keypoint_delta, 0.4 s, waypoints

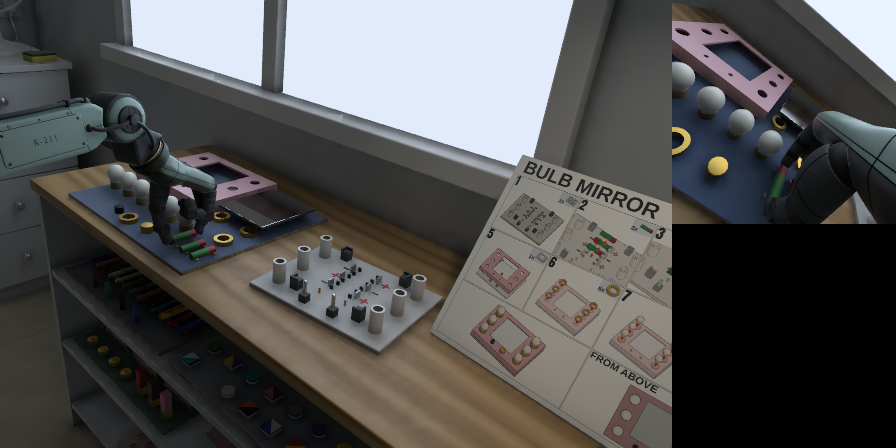R -236 463 904, 0 100 0, 68 0 74, 28, tips 19 24 149, 20 89 150, 8 53 83, -13 50 74. Base. Camera 498, 4 43 90, 100 -9 0

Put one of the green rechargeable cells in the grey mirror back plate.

R539467491505501516494501485t500504499i500496499m500500500r500500500 B500500500
